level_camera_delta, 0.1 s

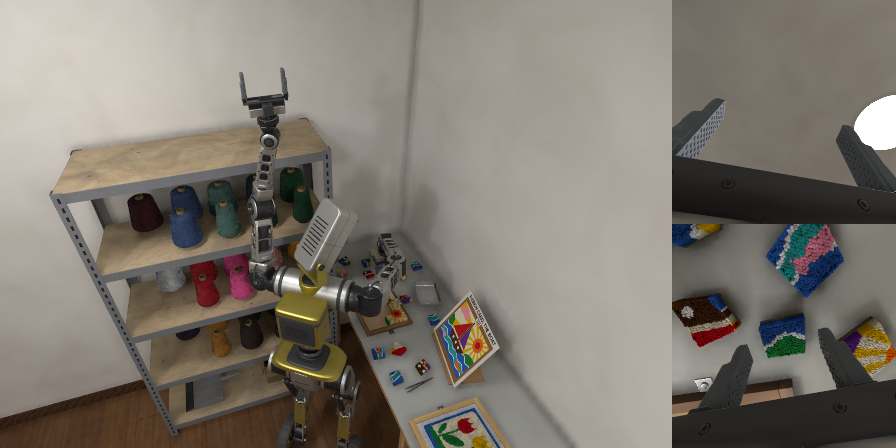R 216 1429 1593, 0 100 0, 94 0 35, 66. L -227 318 1230, 2 -100 -10, -96 1 -28, 110. Base. Camera 1473, -2 58 82, 100 3 0

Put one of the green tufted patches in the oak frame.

R500500500500500500500 L500500500 B500500500
